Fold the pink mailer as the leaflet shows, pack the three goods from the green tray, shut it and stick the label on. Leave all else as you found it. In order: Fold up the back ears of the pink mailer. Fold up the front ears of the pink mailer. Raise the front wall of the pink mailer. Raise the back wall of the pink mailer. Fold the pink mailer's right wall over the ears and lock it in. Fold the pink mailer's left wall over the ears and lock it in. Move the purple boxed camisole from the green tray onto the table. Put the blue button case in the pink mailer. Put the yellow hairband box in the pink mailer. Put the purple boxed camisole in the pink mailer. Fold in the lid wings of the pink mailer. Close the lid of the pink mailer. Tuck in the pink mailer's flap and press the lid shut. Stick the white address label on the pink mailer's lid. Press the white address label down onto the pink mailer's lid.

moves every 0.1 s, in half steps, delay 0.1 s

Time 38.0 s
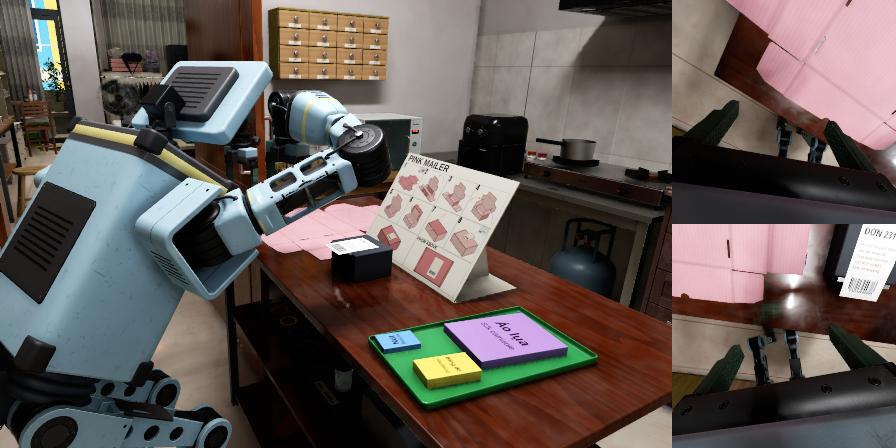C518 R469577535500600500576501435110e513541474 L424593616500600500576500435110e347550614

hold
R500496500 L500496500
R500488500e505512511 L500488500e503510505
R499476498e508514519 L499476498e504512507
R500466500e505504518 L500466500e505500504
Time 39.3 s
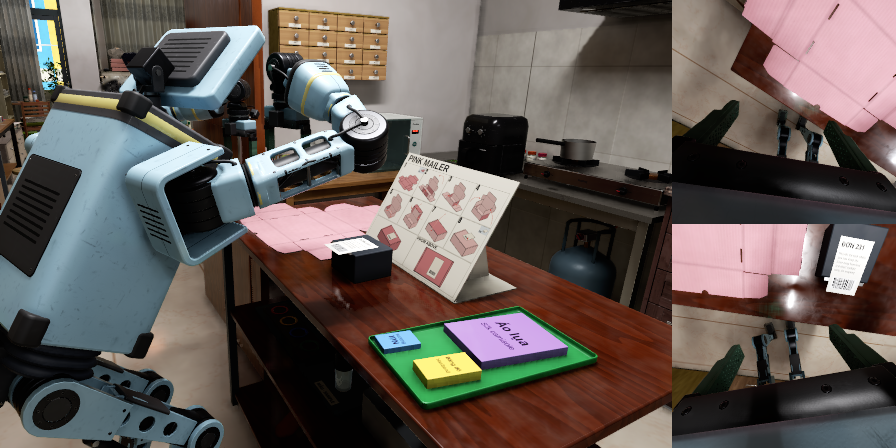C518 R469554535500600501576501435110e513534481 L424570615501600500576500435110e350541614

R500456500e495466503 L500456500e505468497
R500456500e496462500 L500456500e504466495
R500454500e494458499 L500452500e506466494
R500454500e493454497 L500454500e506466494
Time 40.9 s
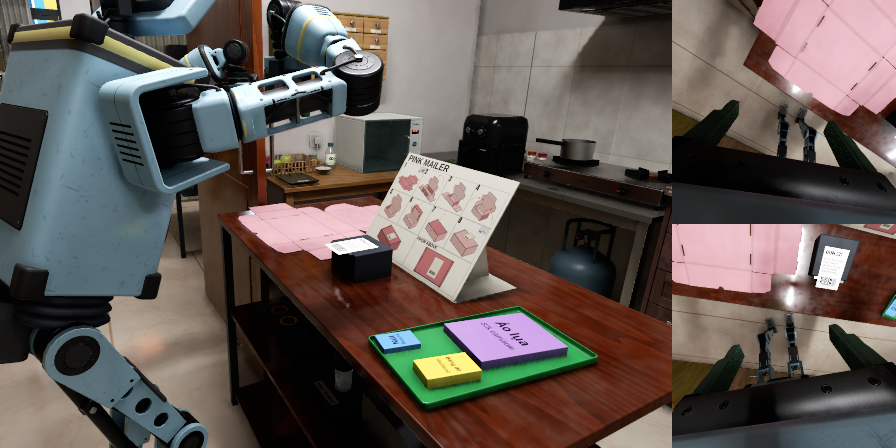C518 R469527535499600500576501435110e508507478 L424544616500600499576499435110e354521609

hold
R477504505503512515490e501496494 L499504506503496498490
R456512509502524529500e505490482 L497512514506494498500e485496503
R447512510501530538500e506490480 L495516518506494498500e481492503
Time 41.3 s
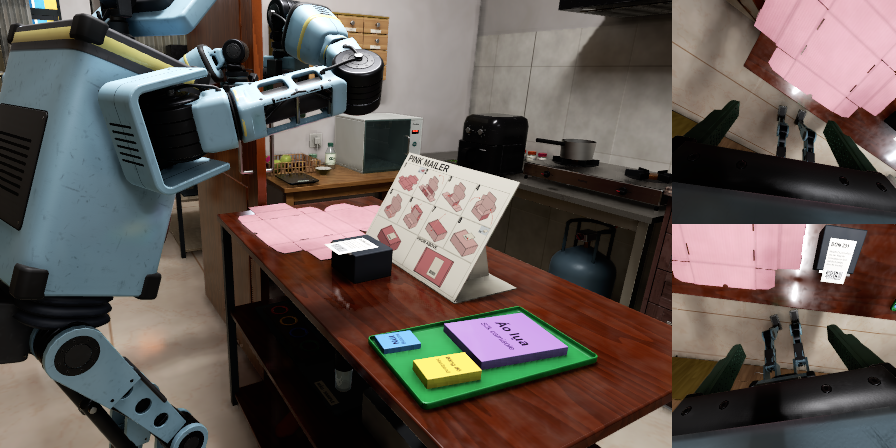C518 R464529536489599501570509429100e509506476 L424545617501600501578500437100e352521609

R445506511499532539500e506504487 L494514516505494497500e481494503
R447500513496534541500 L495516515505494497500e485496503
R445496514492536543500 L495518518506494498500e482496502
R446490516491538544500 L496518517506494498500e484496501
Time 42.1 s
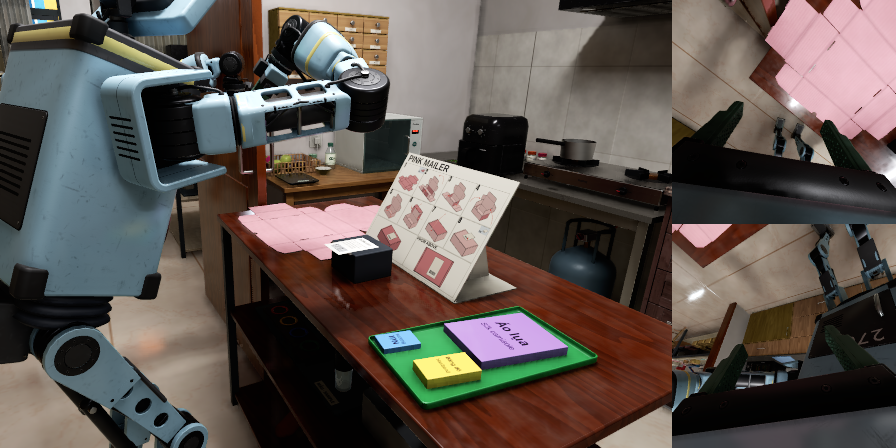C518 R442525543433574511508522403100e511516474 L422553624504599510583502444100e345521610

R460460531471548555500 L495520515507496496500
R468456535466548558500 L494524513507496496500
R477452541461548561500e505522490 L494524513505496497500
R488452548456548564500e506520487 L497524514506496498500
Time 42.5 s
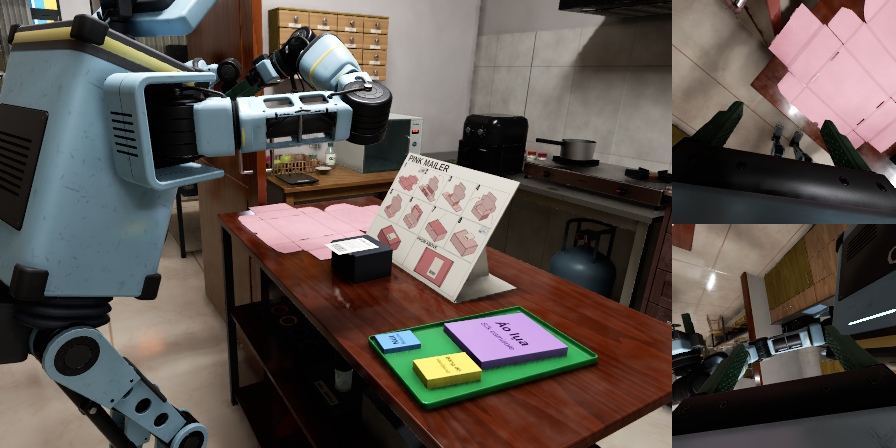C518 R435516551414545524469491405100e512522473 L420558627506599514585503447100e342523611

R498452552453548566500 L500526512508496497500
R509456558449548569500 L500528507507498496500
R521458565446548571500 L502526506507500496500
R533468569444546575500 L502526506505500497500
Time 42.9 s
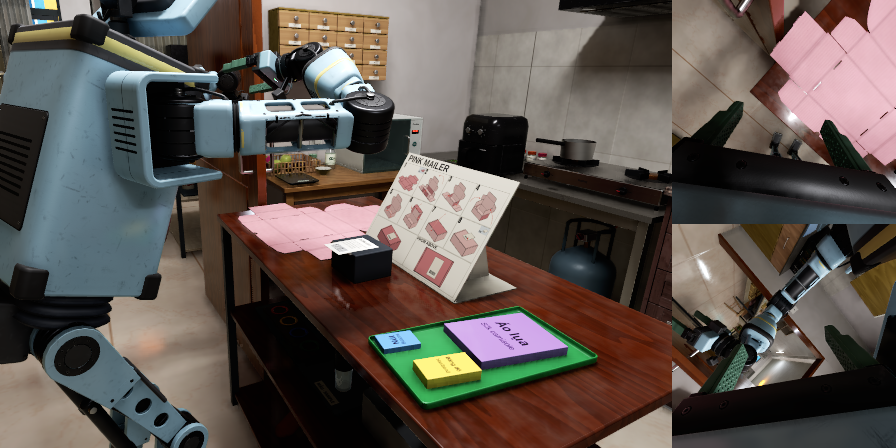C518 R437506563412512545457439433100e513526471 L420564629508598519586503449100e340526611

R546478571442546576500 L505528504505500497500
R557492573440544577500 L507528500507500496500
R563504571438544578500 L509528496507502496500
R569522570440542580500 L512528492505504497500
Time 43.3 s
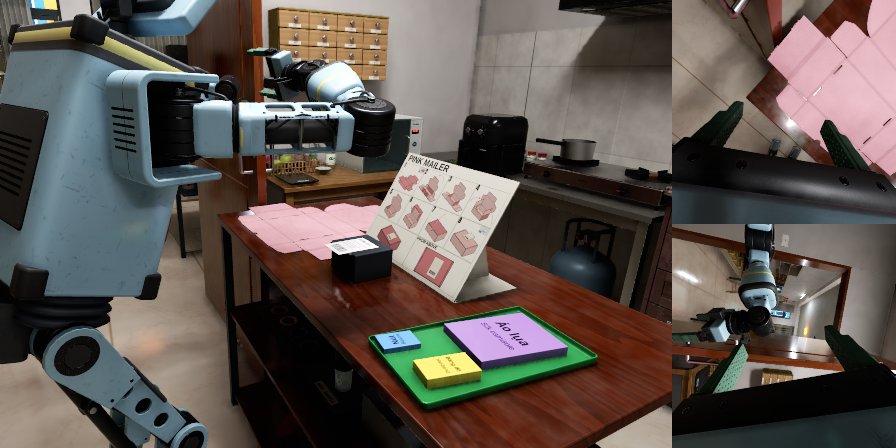C518 R448504579431492572490403480100e514526469 L422570629511597524586503449100e339529611

R573536565440542580500 L513528491504504495500
R573556558441542579500 L516530487504506495500
R571568551442544576500 L516528485504506495500
R567584540442544573500e497478507 L518528484503508498500
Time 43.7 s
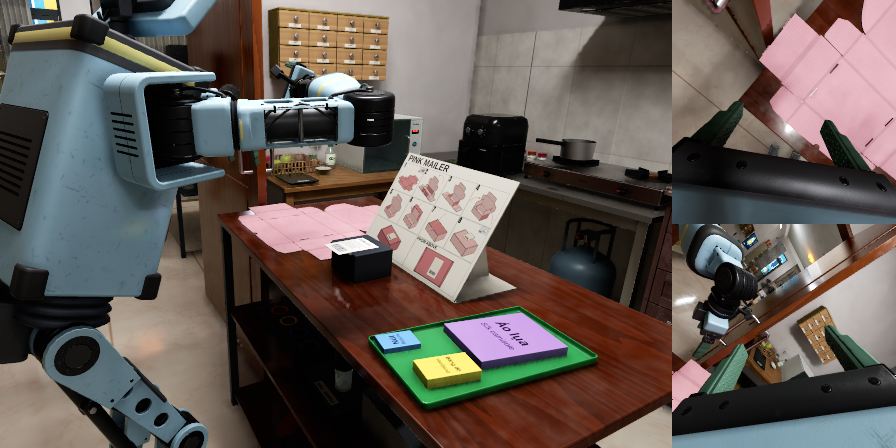C518 R464516591462496592547413516100e513521468 L425577627515595526584502446100e340533610

R563592528446544571500e497488509 L519526481502508496500
R559606517446544568500 L519526478502508496500
R550606508450546563500 L519524478502508496500
R542612494452546558500 L520524475502508496500
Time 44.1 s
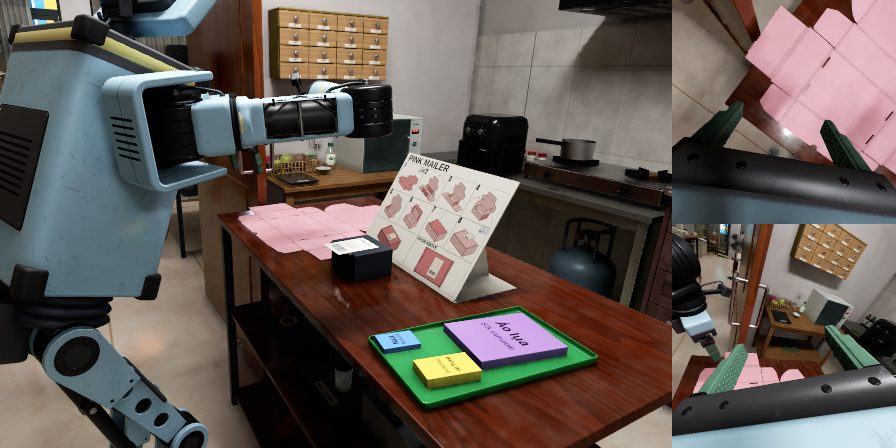C518 R477537595490521597588457518100e513520471 L429582622519594527581501441100e341536610

R535614484454546554500e495506515 L520524475501508494500
R529610474456546550500 L519524474501510494500
R523606466457546544500 L519522471501510497500
R515602457458544539500 L518522472501508497500
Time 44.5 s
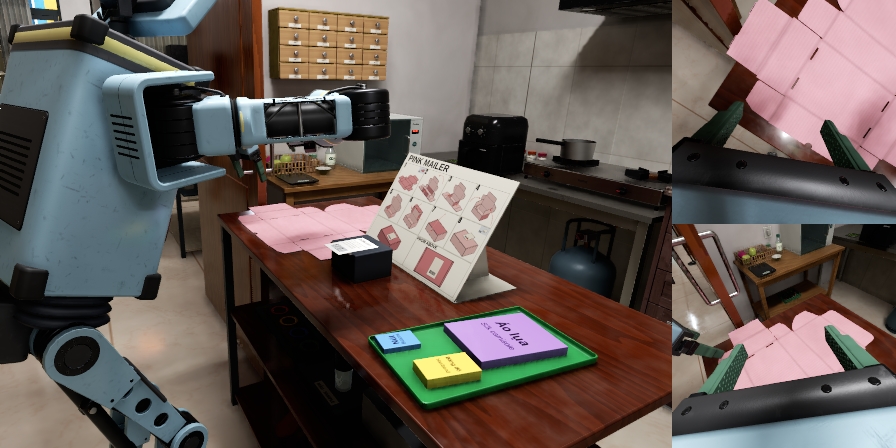C518 R483561590508551586600496493100e512523474 L433587616523594526576499435100e343539610

R511596450458544534500e496510512 L518520472500508496500
R506590444460544531500e494506513 L516520473500510496500
R504582440462544527500e494508513 L515518471501510497500
R501576435464542521500 L515518471499508498500
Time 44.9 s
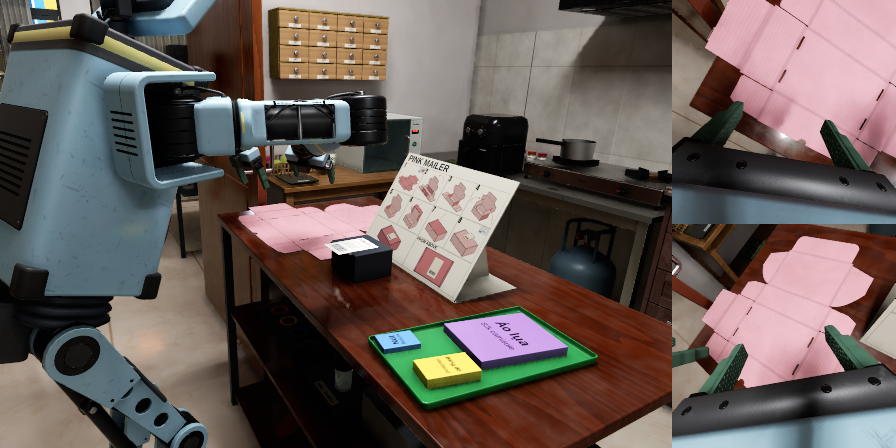C518 R485581578518576562591512459100e511526476 L437592610528593525572497430100e345542609

R499568432464542518470 L513518472498508497470
R497562428464540514500 L513516472500508496500
R494552432466536510500 L511516474501508497500
R496532457478524507500 L508510483
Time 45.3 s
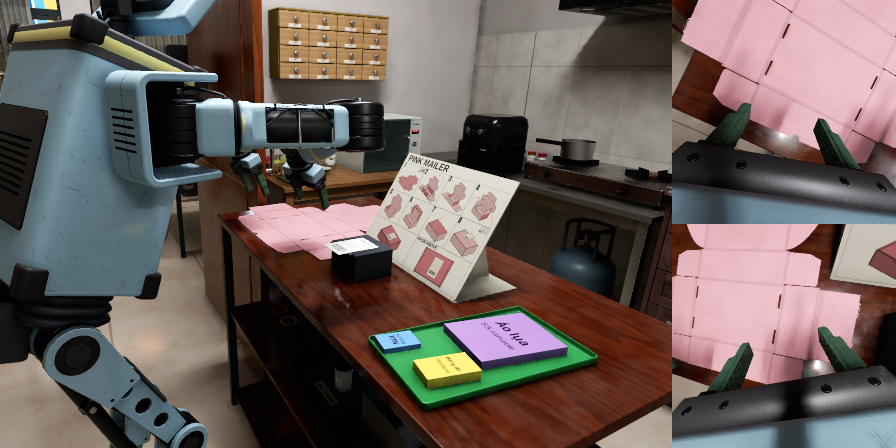C518 R484594563523591535573507432070e510529479 L439595604531592522568495426070e346544608

hold
R502500499
hold
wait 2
B501502499
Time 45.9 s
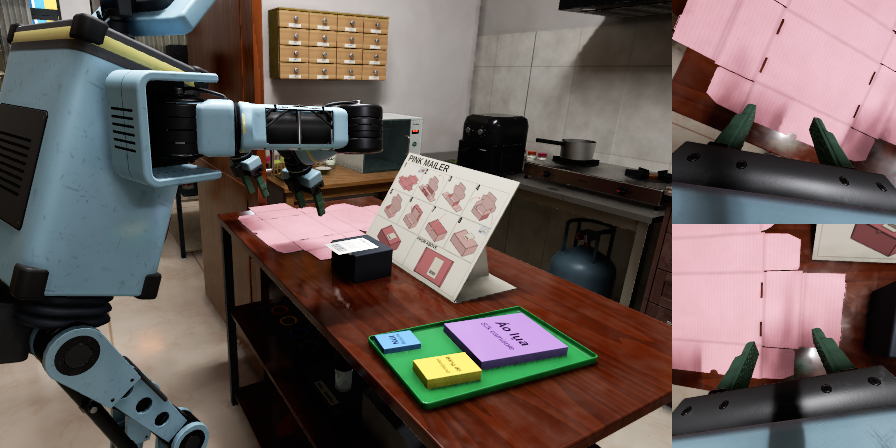C518 R484596561523592531570506429070e510529479 L440596604531592522567495426070e347545608

B505506494
B510512488
B515519481
B520525476
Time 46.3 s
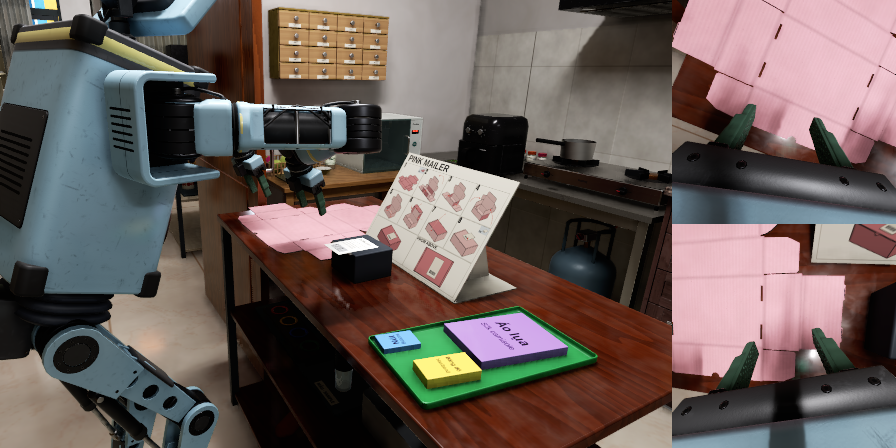C518 R485595563524592530568506427070e509529480 L443596607532592521565495424070e350545615

B524530472
B526532469
B527534467
L500500500 B528534467
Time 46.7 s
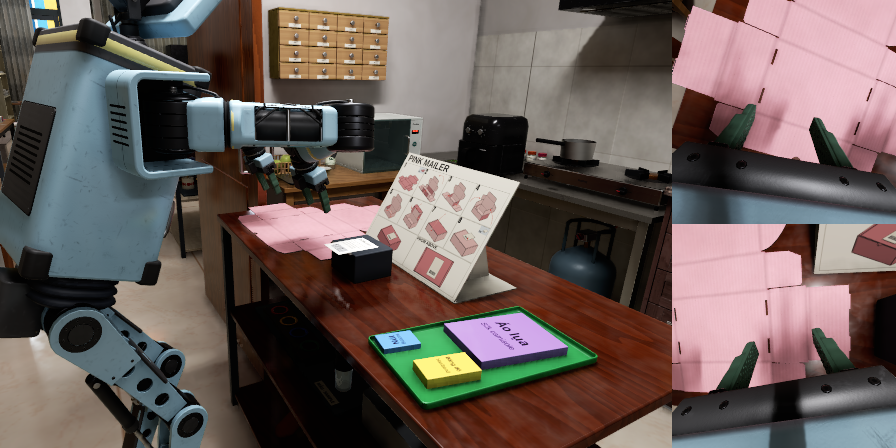C518 R490595570527592528561506421070e505529486 L451596618534592518558495418070e359545634

B527532468
B525530470
B521526474
B518522479
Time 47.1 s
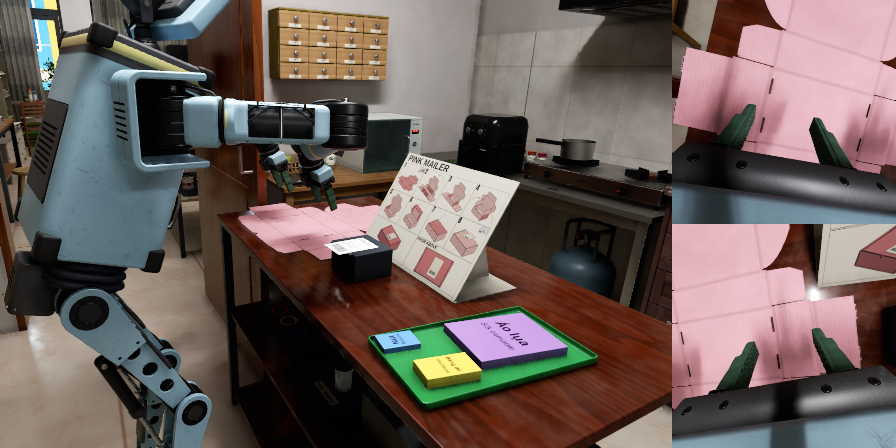C518 R495596577529592525554506416070e503529491 L461596628535592515550495414070e371545652

B513516484
B508510490
hold
hold
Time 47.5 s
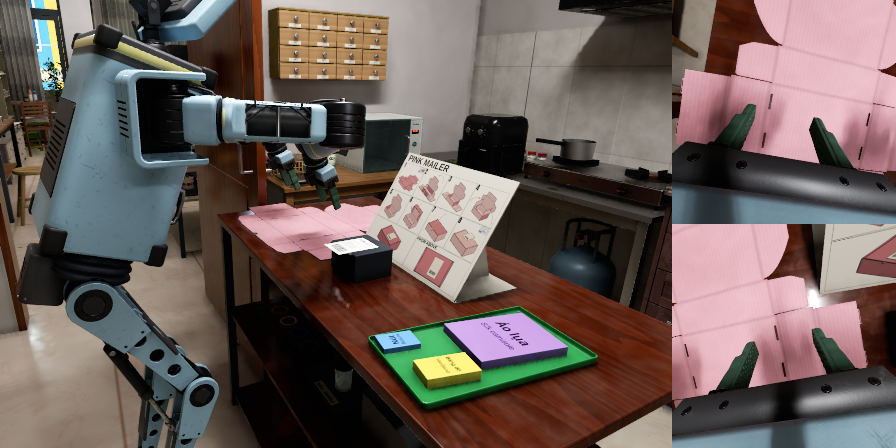C518 R497596579530592524551506414070e502529493 L464596631536592514547495412070e375545658

R519518519 L520516520 B500500500
R539538542 L540538548
R548548555500498500500 L550550563
R548546552 L551546560500498500500
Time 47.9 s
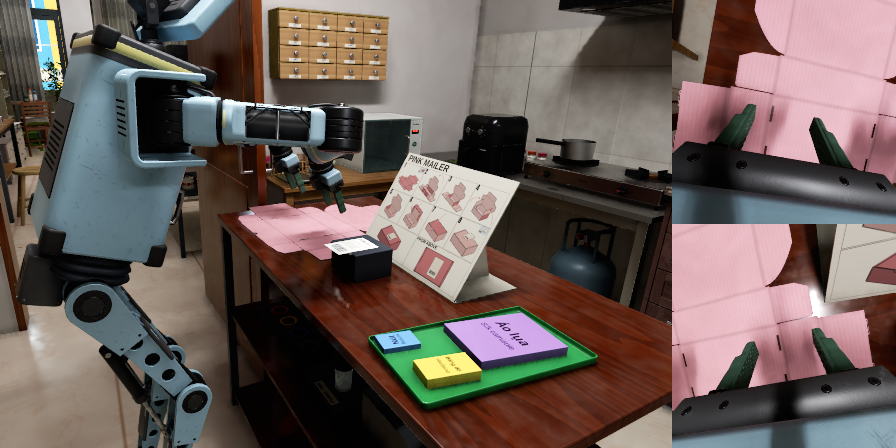C518 R503602586530592524551506414070e501534498 L471602639535593514547495412070e378547656

R546544549e484522546 L550540556
R544540546 L544538550
R527526530 L527526535
L510510512
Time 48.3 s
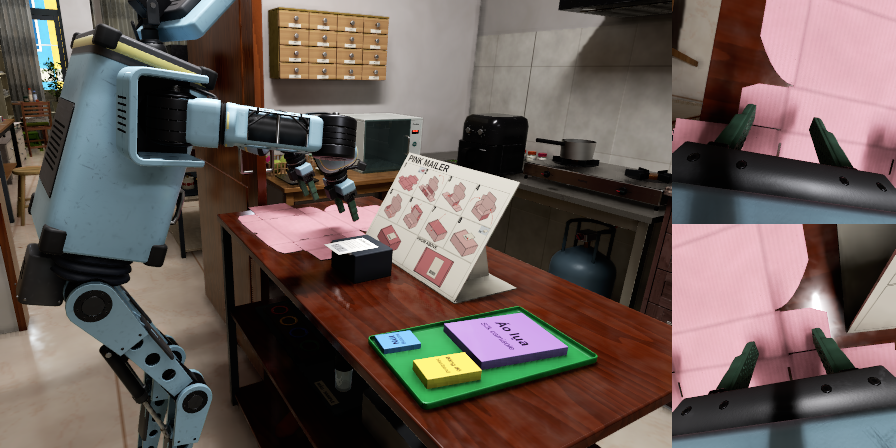C518 R512610595530592524551506414070e498538507 L480610649535593514548495412070e384550652

L503498501
R499498498
R500504500 L499504498
R501528502 L500526496
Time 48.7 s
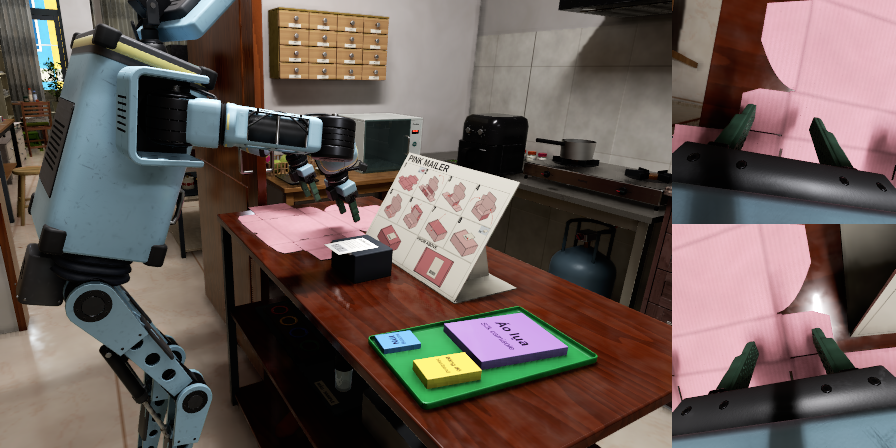C518 R512610595530592524551506414070e497538507 L480610649535592514548495412070e384550652

R500550500 L497546492e503516493
R499554498 L496550491
R501544497 L498540494
R499534498 L498532497
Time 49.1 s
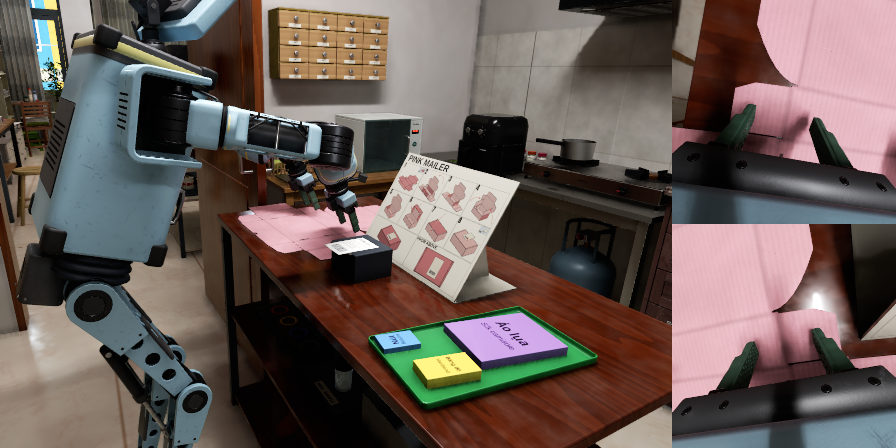C518 R512620595530592524551506414070e496544508 L480620648535592514548495412070e385554650

R500524500 L499524498
R498518501 L500514500
hold
hold
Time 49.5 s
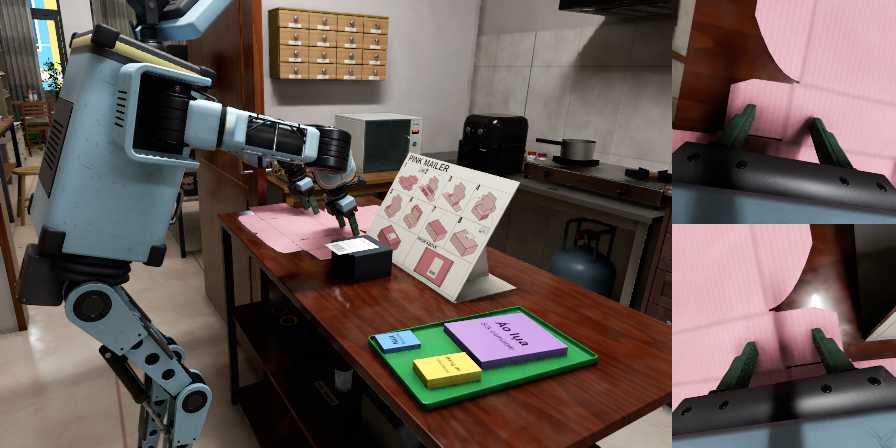C518 R512622595531592524551505414070e495545509 L480622648536592515548496412070e385555649

R488512493500498504500 L487510492
R475508483e510496482 L475508483
R462508475e510496475 L461508473497498502500
R456508469502498503500e510500472 L455508467
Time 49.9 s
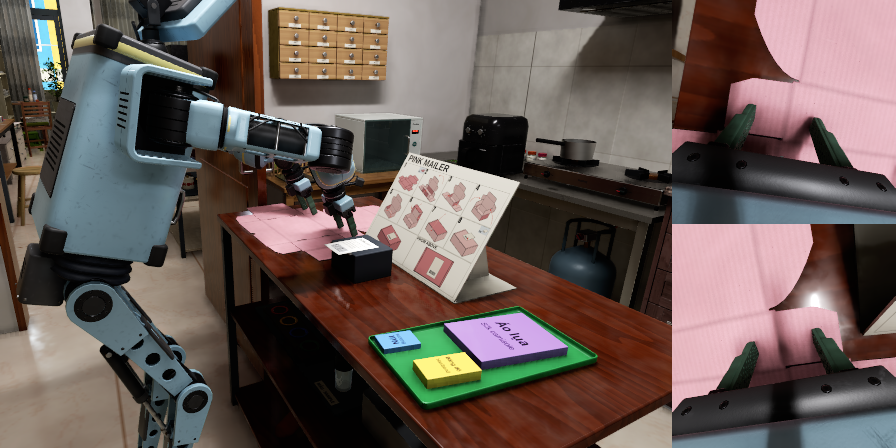C518 R508622592531592524553505415070e497544507 L476622645536592516548496412070e382556651

R454508466 L451508465496496500500
R457506463 L453506468
R479496464 L459496491e468492516
R504484459 L465484520
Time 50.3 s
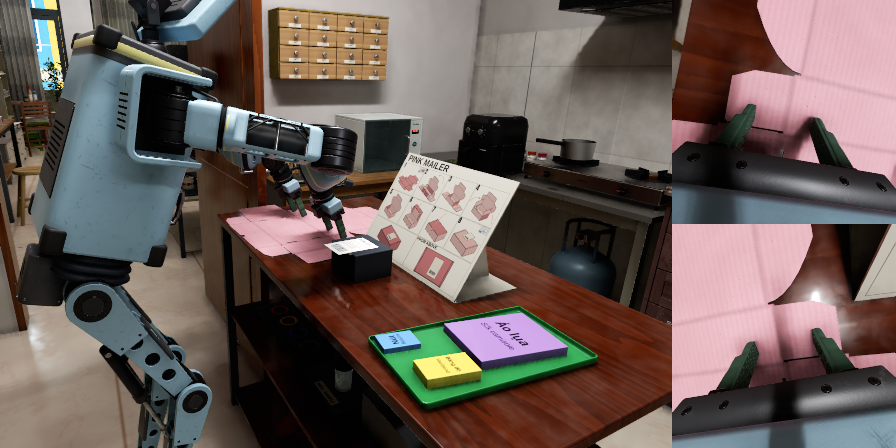C518 R501621585530592525554505416070e499544500 L467621640536592516549496413070e374556655

R526474452 L470474546
R531474449 L469476548
R522486467 L478486533
R507496488
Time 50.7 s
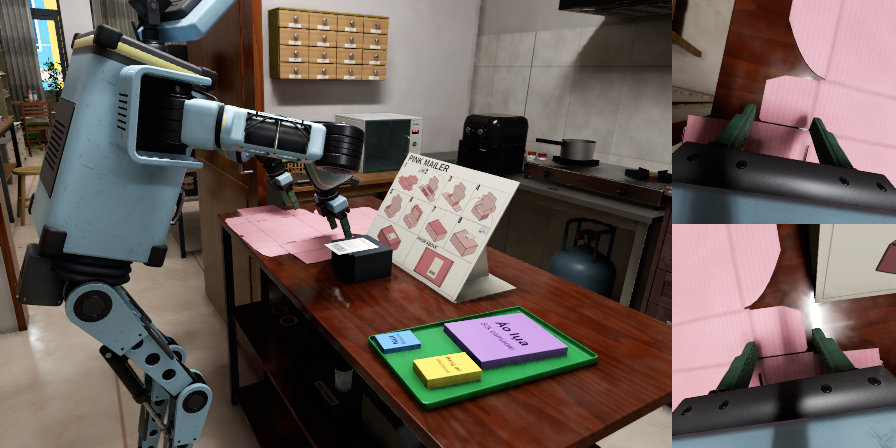C518 R506617576530592525553506415070e501541490 L461617649536592515550495413070e367552658

Re500492504
hold
hold
hold
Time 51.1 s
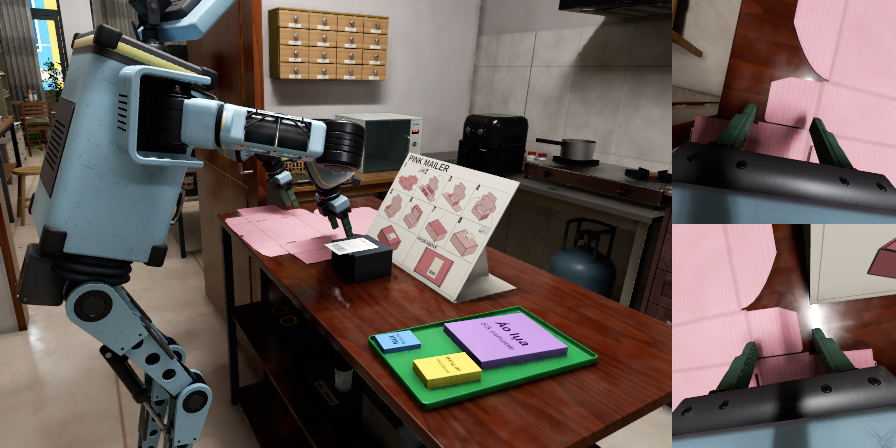C518 R506617576529592525553506415070e501540490 L461617649535592515550495413070e367552658

hold
R510514505502500496500 L512516511504502495500
R519530511505502492500 L523530521506502491500
R515536509505502492500 L517534515
R505528504 L507526507
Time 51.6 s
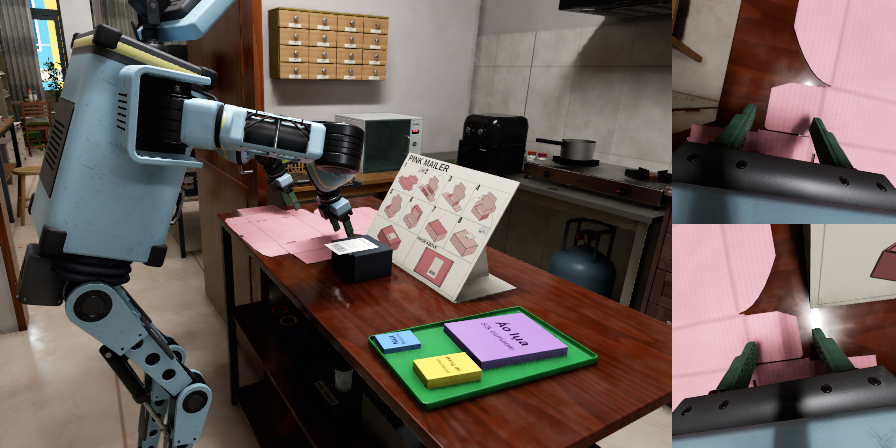C518 R508621577533591527553506415070e501543492 L464621651539591517549495413070e368555657

R500516500 L501516502
hold
L498512501500502500500
hold
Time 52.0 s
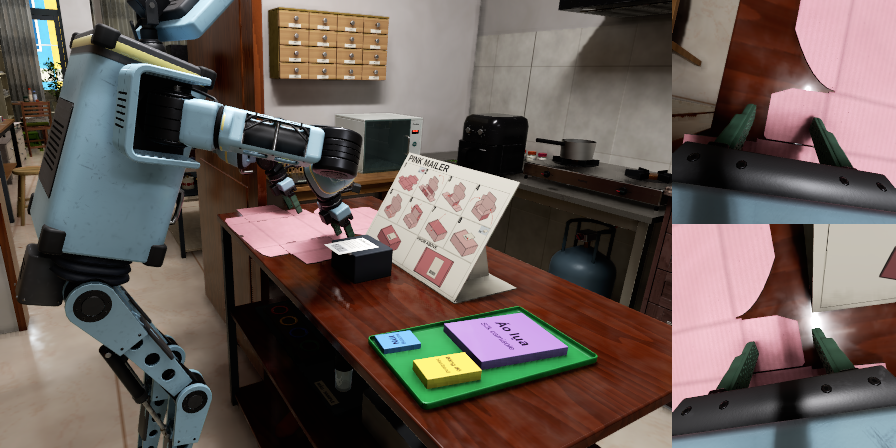C518 R509622578535590527553505415070e500544492 L464622652540590517549495413070e368555657

hold
R498506501 L500506500
R494502506 L502502496
R488502518 L509502485498500501500
